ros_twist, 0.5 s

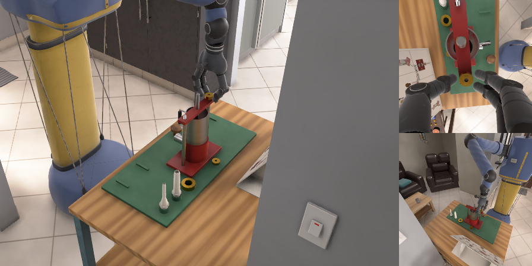R 859 -126 1137, -2 -1 -100, -99 16 2, 36, tips 0 -30 177, 15 29 178, -15 29 178. Base. Camera 1561 -1261 2030, -42 65 -63, 82 58 5

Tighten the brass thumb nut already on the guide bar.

twist: {linear: {x: -0.001, y: 0.004, z: 0.001}, angular: {x: 0.01, y: -0.01, z: 1.96}}
gripper: {position: 0.036}
thumb: {thumb_x: 0.000, thumb_y: 0.000, thumb_z: 0.000}
index: {index_x: 0.000, index_y: 0.000, index_z: 0.000}
middle: {middle_x: 0.000, middle_y: 0.000, middle_z: 0.000}
cmd_vel: {linear: {x: 0.000, y: 0.000}, angular: {z: 0.000}}
